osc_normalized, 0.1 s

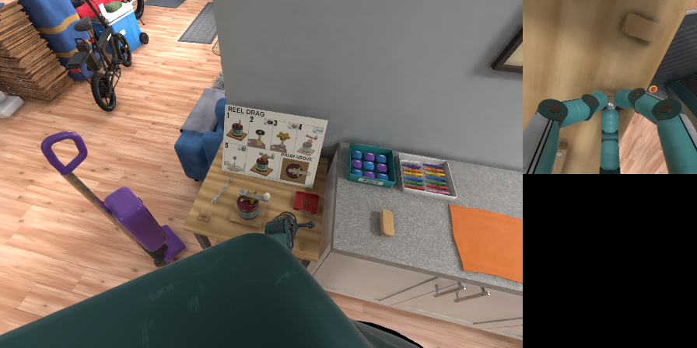R 267 338 23, 0 0 -100, -76 -65 0, 10, tips 0 -12 153, 13 7 154, -11 6 153. Base. Head 66 54. Camera 60 67 898, 24 54 -81, 91 -41 0

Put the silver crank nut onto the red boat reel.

[-0.001, 0.000, 0.007, 0.000, 0.000, 0.000, 1.00, 0.000, 0.000, 0.000, 0.000, 0.000, 0.000, 0.000, 0.000, 0.000, 0.000, 0.000, 0.000, 0.000, 0.000]
